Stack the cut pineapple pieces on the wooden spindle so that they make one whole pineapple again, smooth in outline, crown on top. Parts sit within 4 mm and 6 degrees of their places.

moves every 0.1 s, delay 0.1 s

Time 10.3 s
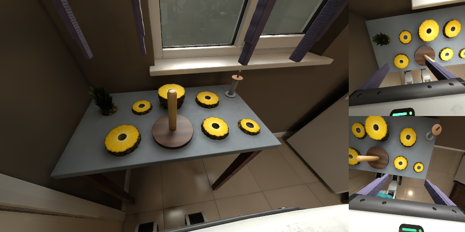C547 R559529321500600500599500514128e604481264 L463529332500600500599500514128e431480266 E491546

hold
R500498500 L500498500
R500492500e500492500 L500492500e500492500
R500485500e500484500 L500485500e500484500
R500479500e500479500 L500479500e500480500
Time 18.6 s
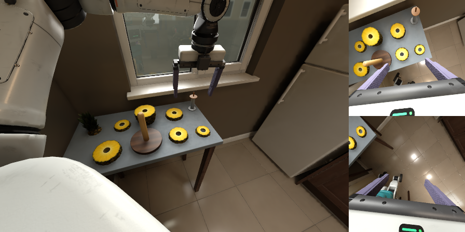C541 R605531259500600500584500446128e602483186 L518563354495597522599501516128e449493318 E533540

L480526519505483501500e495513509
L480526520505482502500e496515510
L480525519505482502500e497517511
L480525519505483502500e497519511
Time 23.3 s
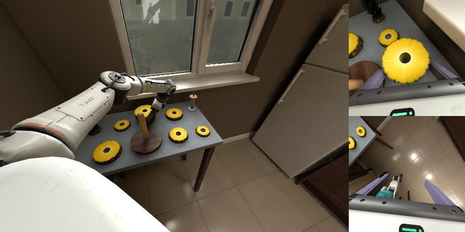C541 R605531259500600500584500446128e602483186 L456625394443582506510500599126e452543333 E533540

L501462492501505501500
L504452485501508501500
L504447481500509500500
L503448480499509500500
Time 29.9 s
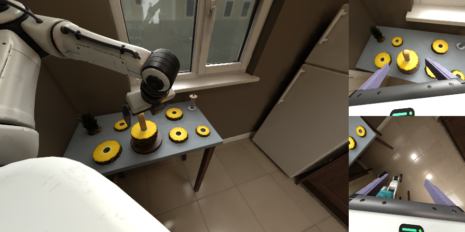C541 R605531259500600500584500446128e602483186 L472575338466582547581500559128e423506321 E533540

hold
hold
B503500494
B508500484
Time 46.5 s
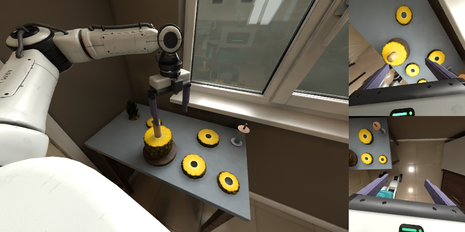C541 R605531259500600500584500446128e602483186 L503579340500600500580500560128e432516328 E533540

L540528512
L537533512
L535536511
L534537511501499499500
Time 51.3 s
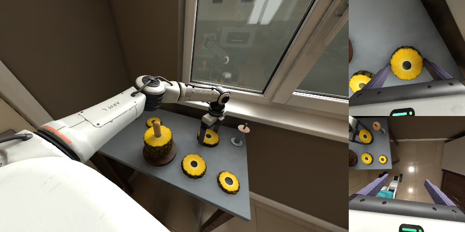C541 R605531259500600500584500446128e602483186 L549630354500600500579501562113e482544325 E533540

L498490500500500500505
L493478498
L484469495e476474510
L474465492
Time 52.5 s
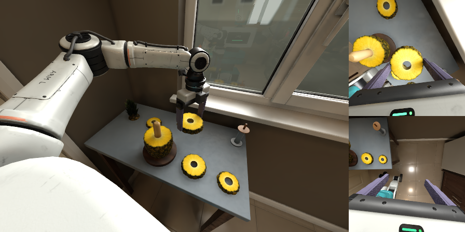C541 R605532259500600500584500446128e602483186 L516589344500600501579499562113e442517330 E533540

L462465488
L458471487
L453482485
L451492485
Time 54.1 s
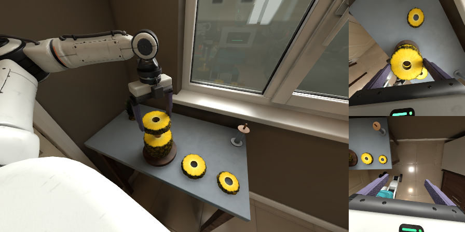C541 R605531259500600500584500446128e602483186 L483582334500600500579500562113e409522321 E533540

L500523499e498504500
L500538500
L499548500
L499539500498501501505
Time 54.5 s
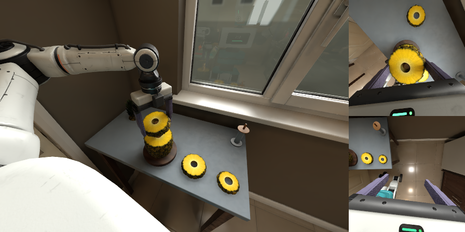C540 R605532259500600500584500446128e602483187 L483591334500600501579500562111e409523322 E533540

L502520502500500499505
L501506500500500500505
L500501500500500500500
L500500500500500500495
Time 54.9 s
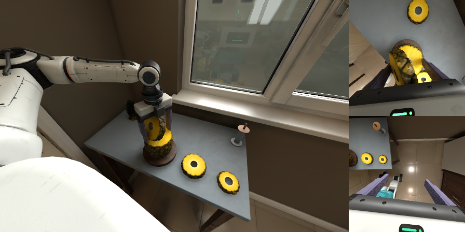C541 R605531259500600500584500446128e602483186 L483599334500600500579500562104e409526322 E533540

hold
L500500500500500500495
hold
L500500500500500500495
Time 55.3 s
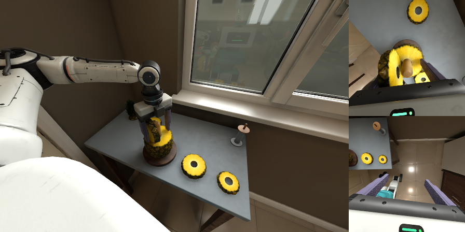C541 R605531259500600500584500446128e602483186 L483599334500600500579500562094e409526322 E533540

hold
L500500500500500500495
hold
L500500501500500500495
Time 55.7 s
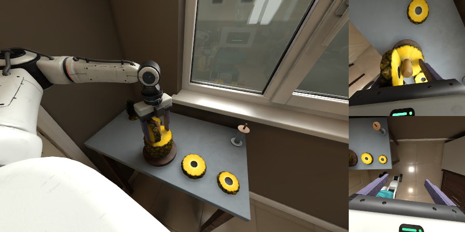C541 R605531259500600500584500446128e602483186 L483599334500600500579500562084e409526322 E533540

hold
L500500500500500500495
hold
L500500500500500500495
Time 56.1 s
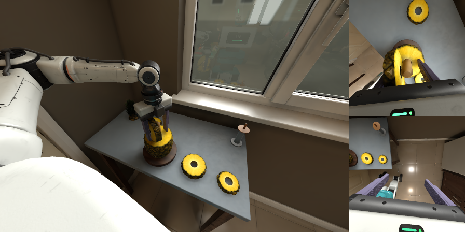C541 R605531259500600500584500446128e602483186 L483599334500600500579500562074e409526322 E533540

hold
L501500501500500500495
hold
L502500502500500500495
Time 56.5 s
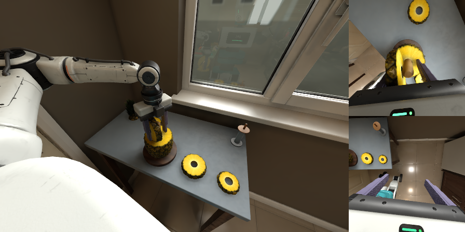C541 R605531259500600500584500446128e602483186 L483599334500600499579501562066e409527322 E533540

hold
L503500502500500499495
hold
L504500503501500500495
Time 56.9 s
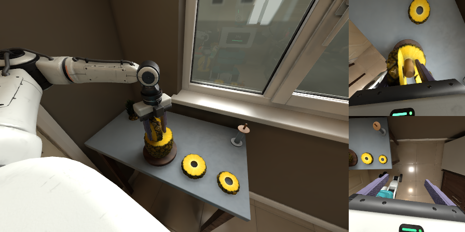C540 R605531259500600500584500446128e602483186 L482599333500600499579501562059e409527322 E533540

hold
L504501503500500499495
L504501503
L505501503501500499495
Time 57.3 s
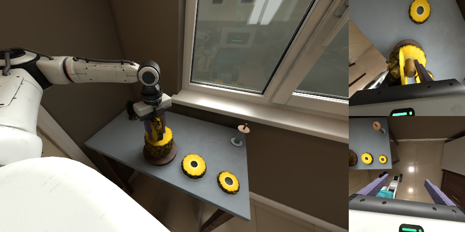C540 R605531259500600500584500446128e602483186 L482599333499600499579502562054e409527322 E533540

hold
L505500504501500498495
hold
L505500504501500499495
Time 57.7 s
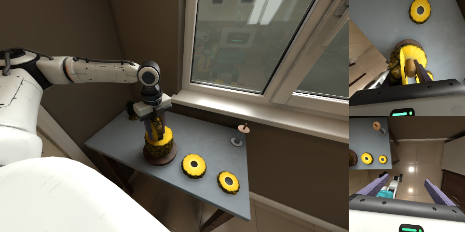C540 R605531259500600500584500446128e602483186 L482599333499600499578502562050e409527322 E533540

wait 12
L505501503
hold
hold
hold
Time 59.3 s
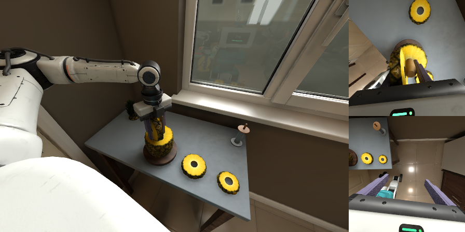C540 R605531259500600500584500446128e602483186 L482599333499600499578502562050e409526323 E533540

hold
hold
hold
hold
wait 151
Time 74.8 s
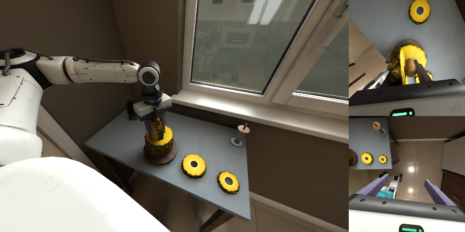C540 R605531259500600500584500446128e602483186 L482599333499600499578501562050e409527322 E533540

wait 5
L502500502501501499510
L501500501
L500499500
L500499500500500500500
L498500499
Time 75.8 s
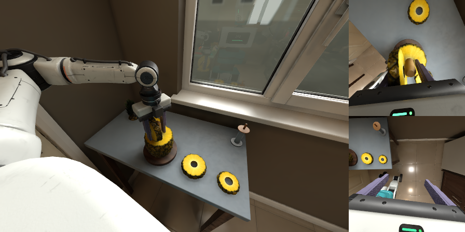C541 R605531259500600500584500446128e602483186 L482599333500600500579500561060e408527321 E533540

hold
L499500500
hold
hold
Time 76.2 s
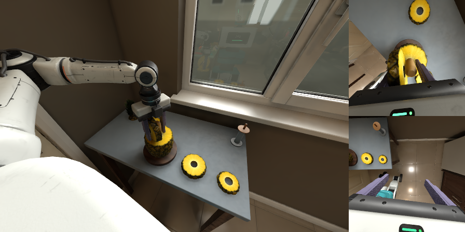C541 R605531259500600500584500446128e602483186 L481599333500600500579500562060e407527321 E533540

L500491500
L500482500
L500478500
L500477500
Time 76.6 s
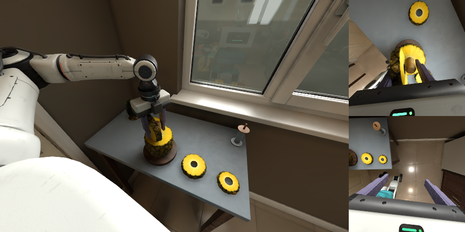C541 R605531259500600500584500446128e602483186 L481593333500600500579500562060e407525321 E533540

L500477500
L500478500
L501479500
L500482499
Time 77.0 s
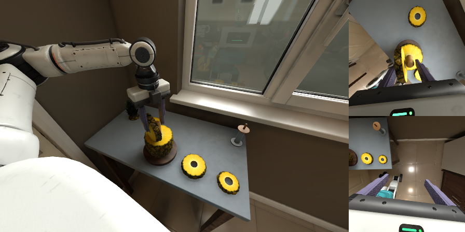C541 R605531259500600500584500446128e602483186 L481583333500600500579500562060e408523321 E533540

L497489498
L494497495
L492500494
L493500495
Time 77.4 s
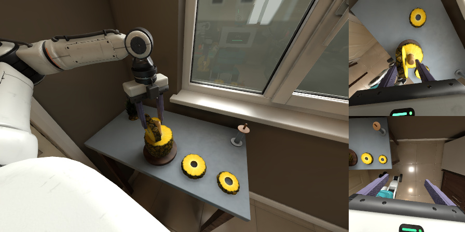C541 R605531259500600500584500446128e602483186 L479580331500600500579500562060e406523319 E533540

L496500497
hold
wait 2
L500500501500500500497
hold
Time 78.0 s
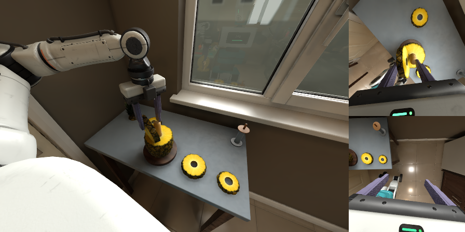C541 R605531259500600500584500446128e602483186 L478580331500600500579500562060e405523319 E533540

L500500500
hold
hold
L500500500500500500497
hold
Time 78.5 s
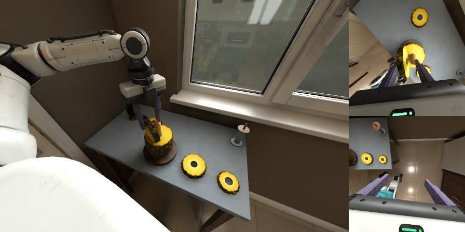C541 R605531259500600500584500446128e602483186 L478580331500600500579500562057e405523319 E533540

L500500500500500500497
hold
L500500500500500500497
hold
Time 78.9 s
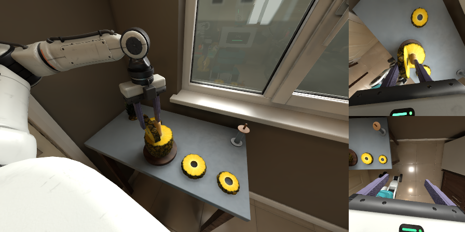C541 R605531259500600500584500446128e602483186 L478580331500600500579500562048e405523319 E533540

L500500500500500500497
hold
L500500500500500500497
hold
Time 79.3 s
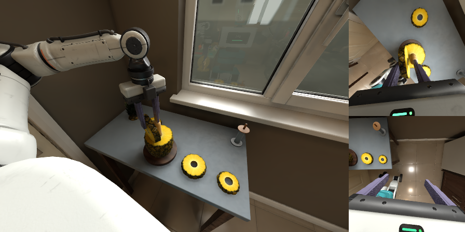C541 R605531259500600500584500446128e602483186 L478580331500600500579500562043e405523319 E533540

L500500500500500500497
hold
L501500500500500500497
hold
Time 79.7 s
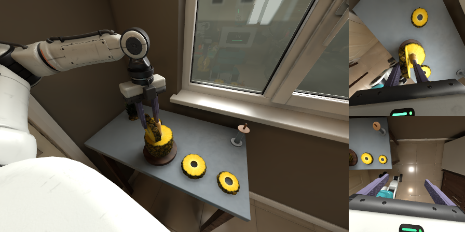C541 R605531259500600500584500446128e602483186 L478580331500600500579500562037e405523319 E533540

L500500500500500500497
hold
L500500500500500500497
hold
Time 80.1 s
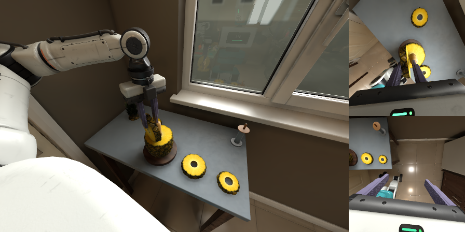C541 R605531259500600500584500446128e602483186 L478580331500600500579500562031e405523319 E533540

L500500500500500500497
Le500497499
L500500500500500500497
hold
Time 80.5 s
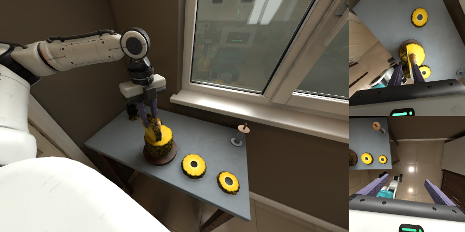C541 R605531259500600500584500446128e602483186 L478580331500600500579500562028e405523319 E533540

L500500500500500500497
hold
L500500501500500500497
hold
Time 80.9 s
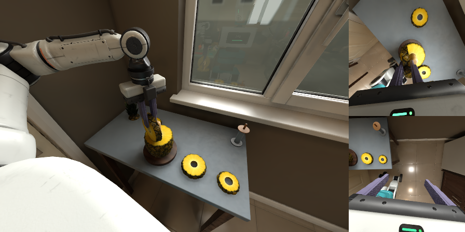C541 R605531259500600500584500446128e602483186 L478580330500600500579500562021e405522319 E533540

L500500500
hold
hold
L494493497
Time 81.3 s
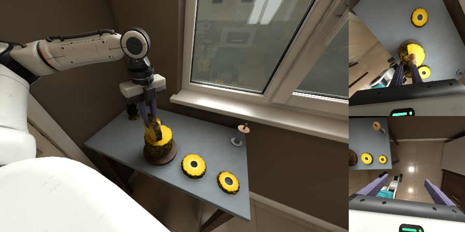C541 R605531259500600500584500446128e602483186 L478580331500600500579500562021e405522319 E533540

L486487494
L475487494499501501500
L464492496498502502500
L458498500497503503500
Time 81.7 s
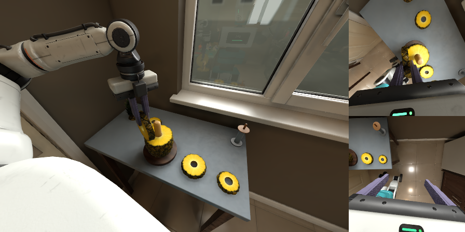C541 R605531259500600500584500446128e602483186 L468576329498600499580502560021e397526314 E533540

L457504504497504505500
L460514511496504507500
L464523518495504508500
L466529523494504509500
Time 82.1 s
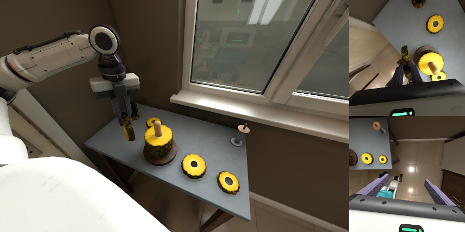C541 R605531259500600500584500446128e602483186 L450581333490599493583513555021e390533308 E533540

L467532525494504510500
L468533525494503511500
L470533523494503512500e510498510
L473534520492503514500e517495516
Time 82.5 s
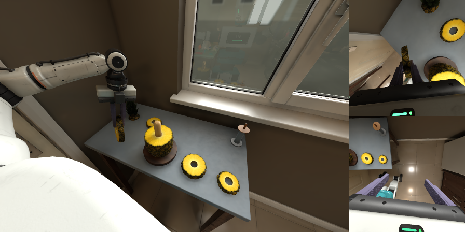C541 R605531259500600500584500446128e602483186 L436596343474595484582531549021e393534311 E533540

L477534517492502515500e524495521
L482530512493502513500
L488524508495501510500
L494518503497501507500
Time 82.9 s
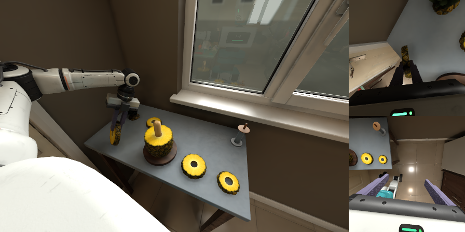C541 R605531259500600500584500446128e602483186 L428609349456586474575551542021e402533319 E533540

L499513501499501504500
L500506500
L500501500
hold
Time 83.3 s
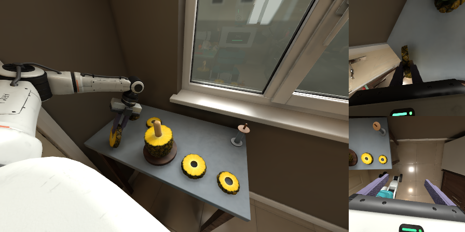C541 R605531259500600500584500446128e602483186 L427613349453584473573554541021e404534320 E533540

hold
L500500500500500500531
hold
hold
hold
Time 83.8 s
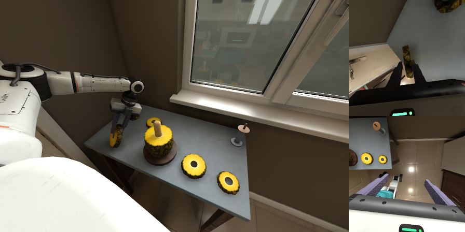C541 R605531259500600500584500446128e602483186 L427613349453584474573554541051e404534320 E533540

hold
hold
L502500501
L508503504
L514506508
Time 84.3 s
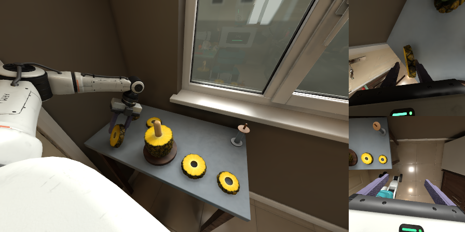C541 R605531259500600500584500446128e602483186 L429613350453584473573554541052e406534321 E533540

L516509510
L517511510
L515514508
L514516508500500500500
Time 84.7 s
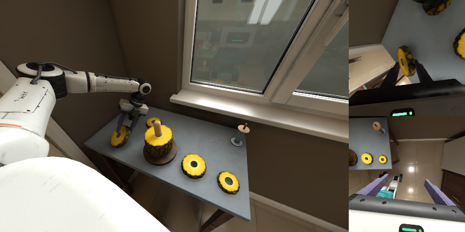C541 R605531259500600500584500446128e602483186 L435617354453584473573554541052e412534325 E533540

L512517507
L512517507
L512512507
L512506507501500499500e514500505
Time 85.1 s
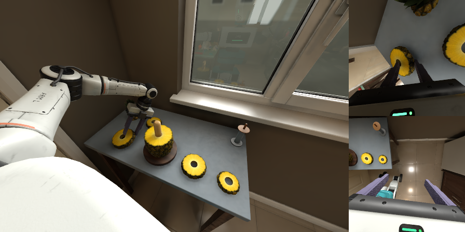C541 R605531259500600500584500446128e602483186 L441625357452584473573555541052e422538329 E533540

L509499505503499496500
L504492502505499493500
L500487500506499489500
L498484499507498487500
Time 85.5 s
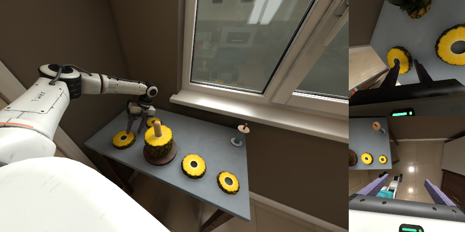C541 R605532259500600500584500446128e602483186 L443623358461590478577545545052e416536327 E533540

L499485499507498488500
L499489499506499491500
L500494500503499495500
hold
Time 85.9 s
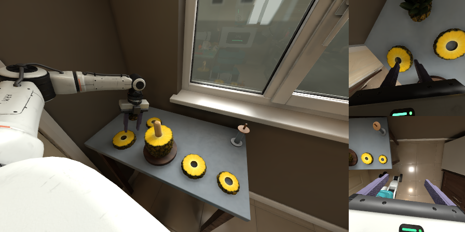C541 R605531259500600500584500446128e602483186 L443618358475596485582529550052e405535321 E533540

hold
hold
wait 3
L499501500
hold
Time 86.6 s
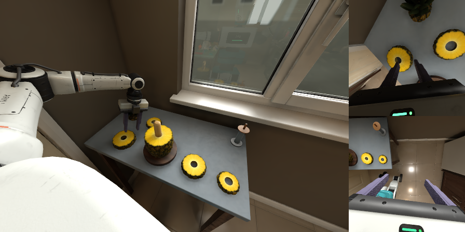C541 R605531259500600500584500446128e602483186 L443618358475596485581529550052e405535321 E533540

hold
hold
L494501496502501496540
L487502492505501491540
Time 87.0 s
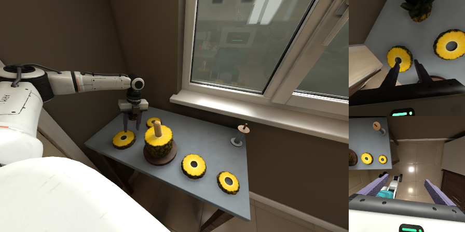C541 R605532259500600500584500446128e602483186 L441618357477596486582527550052e402535319 E533540

L481503489507502487540
L480504489508502486540
L483504490508502488540
L487502492506502491537
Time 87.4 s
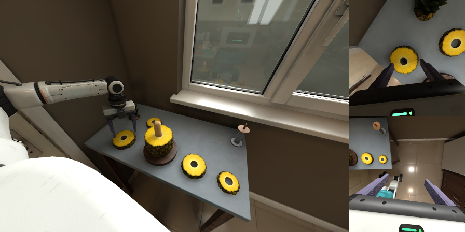C541 R605531259500600500584500446128e602483186 L434620353496600498587505549110e385540302 E533540

L493501496503501495500
hold
hold
hold
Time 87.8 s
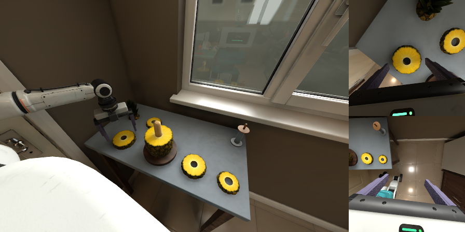C541 R605532259500600500584500446128e602483186 L432620352500600501588500548128e381542297 E533540

hold
L499509500499499500500
L498518500
L499519500
